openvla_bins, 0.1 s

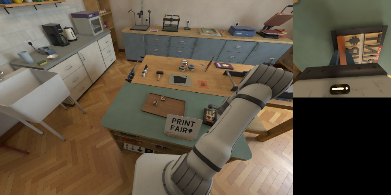R 545 194 819, 2 69 73, 41 -67 62, 22. Base. Camera 769, 0 -69 -73

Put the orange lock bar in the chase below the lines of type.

128 128 128 128 128 128 30 128 128 128
